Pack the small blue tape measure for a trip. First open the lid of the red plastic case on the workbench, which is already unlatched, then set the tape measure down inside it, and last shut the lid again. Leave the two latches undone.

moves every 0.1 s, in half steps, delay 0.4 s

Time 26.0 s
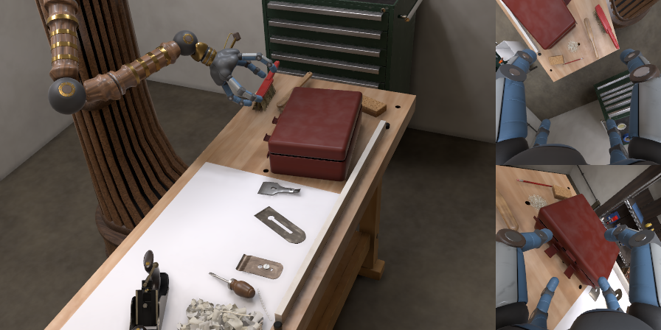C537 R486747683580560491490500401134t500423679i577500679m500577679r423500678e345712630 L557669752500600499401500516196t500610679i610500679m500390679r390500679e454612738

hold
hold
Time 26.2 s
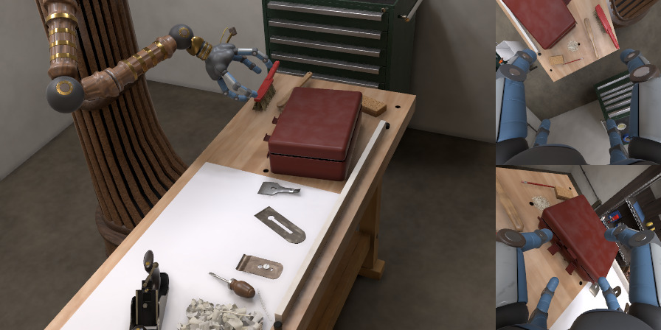C537 R483744684579561492490500401134t500423679i577500679m500577679r423500678e344710629 L557669752500600499401500516196t500610679i610500679m500390679r390500679e454611738

hold
hold
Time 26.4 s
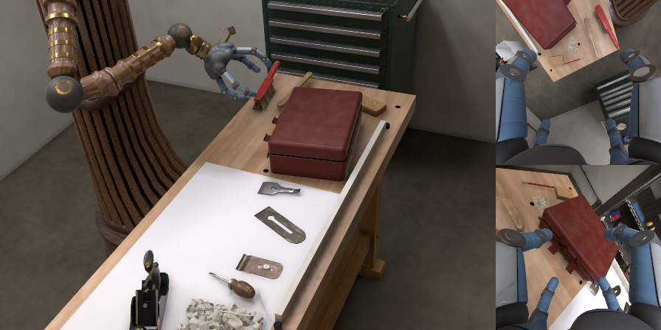C537 R482744684579561492490500401134t500423679i577500679m500577679r423500678e344710628 L557669752500600499401500516196t500610679i610500679m500390679r390500679e454611738

hold
hold
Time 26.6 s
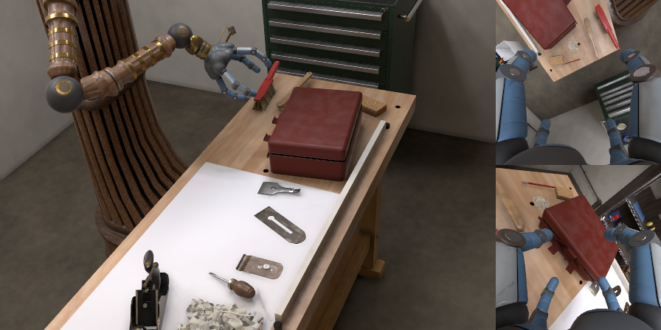C537 R483744684579561492490500401134t500423679i577500679m500577679r423500678e344710628 L557669752500600499401500516196t500610679i610500679m500390679r390500679e454611738

hold
hold
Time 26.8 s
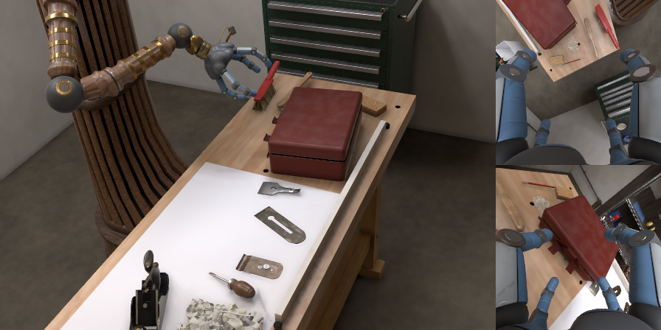C537 R483744684579561492490500401134t500423679i577500679m500577679r423500678e344710628 L557669752500600499401500516196t500610679i610500679m500390679r390500679e454611738

hold
hold
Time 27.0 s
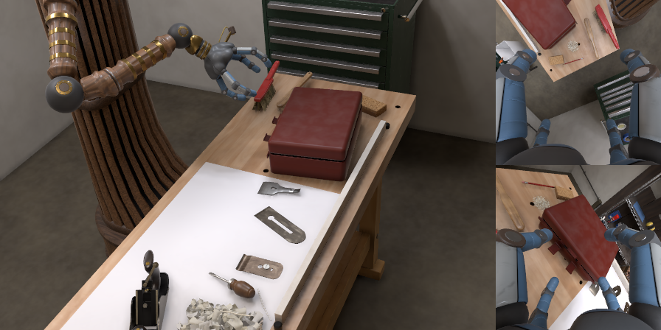C537 R483744684579561492490500401134t500423679i577500679m500577679r423500678e344710628 L557669752500600499401500516196t500610679i610500679m500390679r390500679e454611738

done
